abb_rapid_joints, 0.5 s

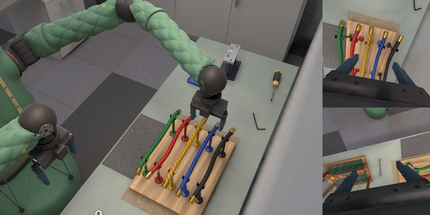R joints 106 44 -77 109 109 -108 70, 673 -164 287, 0 0 -100, 0 100 0, 110. L joints 119 28 -119 66 116 -89 -59, 969 251 216, 0 4 -100, 100 0 0, 97. Torso joints 463. Camera 1187 -441 1097, -33 57 -75, 87 49 -2
T_ROB_R: MoveAbsJ [105.9,44.0,-76.7,109.5,109.2,-108.4,69.8], vmax, fine, tool0;
T_ROB_R: g_MoveTo 110.0;
T_ROB_L: MoveAbsJ [118.8,28.4,-118.8,66.0,116.3,-88.9,-59.4], vmax, fine, tool0;
T_ROB_L: g_MoveTo 97.3;
Set_torso [463.4];

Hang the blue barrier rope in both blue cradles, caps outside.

T_ROB_R: MoveAbsJ [105.9,43.9,-76.8,109.3,109.2,-108.4,69.7], vmax, fine, tool0;
T_ROB_L: MoveAbsJ [124.0,32.4,-117.5,73.1,118.6,-91.3,-56.0], vmax, fine, tool0;
T_ROB_L: g_MoveTo 109.8;
